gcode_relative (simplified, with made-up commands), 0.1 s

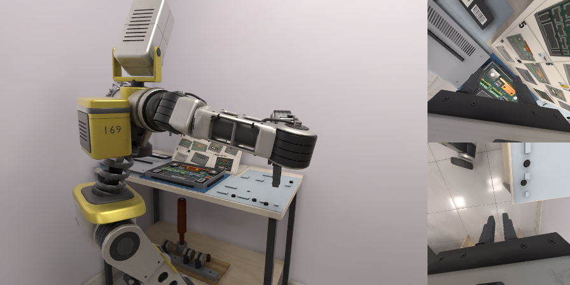R 388 -300 132, 0 0 -100, 88 47 0, 18. L 435 432 180, 0 -1 -100, 84 -55 0, 66. Base. Camera -273 -786 427, 61 76 -20, 78 -62 3

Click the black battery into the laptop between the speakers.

T2 G91 G1 X-2.9 Y25.9 Z-12.7 A0.0 B-0.1 C6.6 S65.6
